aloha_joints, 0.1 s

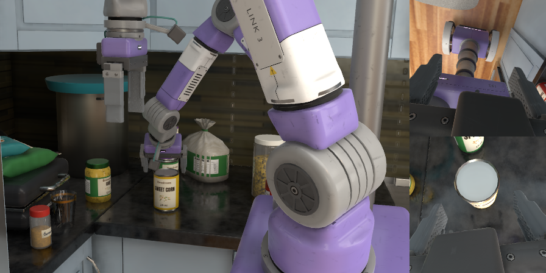R joints 28 35 1 108 -99 45 132, 432 -505 1050, 13 -63 -77, -98 -21 0, 94. L joints -38 22 1 98 -17 74 46, 363 -20 1291, 0 0 -100, 0 -100 0, 94. Torso joints 386. Camera 59 796 1438, 19 -96 -22, -98 -20 2
[-0.661, 0.377, 0.020, 1.718, -0.289, 1.284, 0.796, 1.00, 0.493, 0.610, 0.013, 1.892, -1.730, 0.782, 2.300, 1.00, 0.386]

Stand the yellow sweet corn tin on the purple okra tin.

[-0.661, 0.378, 0.020, 1.717, -0.289, 1.284, 0.796, 1.00, 0.527, 0.677, -0.006, 1.823, -1.767, 0.744, 2.305, 1.00, 0.386]
